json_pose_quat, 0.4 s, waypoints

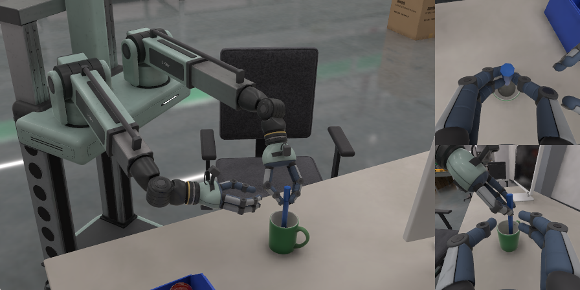R 668 -217 183, 75 64 -16, 65 -76 3, 36, tips 0 -27 145, 12 26 146, -12 26 146. L 738 -160 165, 46 -49 -75, -75 -66 -3, 9, tips 0 14 145, 12 -13 147, -12 -11 147. Camera 1134 -1211 975, -43 75 -50, 86 51 1
{"right": {"position": [0.668, -0.217, 0.183], "rotation": [0.216, -0.712, -0.274, -0.610], "gripper": 0.036, "thumb": [0.000, -0.027, 0.145], "index": [0.012, 0.026, 0.146], "middle": [-0.012, 0.026, 0.146]}, "left": {"position": [0.738, -0.160, 0.165], "rotation": [0.135, 0.850, -0.388, 0.330], "gripper": 0.009, "thumb": [0.000, 0.014, 0.145], "index": [0.012, -0.013, 0.147], "middle": [-0.012, -0.011, 0.147]}}

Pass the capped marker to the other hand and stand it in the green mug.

{"right": {"thumb": [0.000, -0.028, 0.145], "index": [0.012, 0.027, 0.146]}, "left": {"position": [0.738, -0.160, 0.111], "rotation": [0.132, 0.853, -0.390, 0.322], "gripper": 0.000, "thumb": [0.000, 0.011, 0.144], "index": [0.012, -0.010, 0.146], "middle": [-0.012, -0.008, 0.145]}}
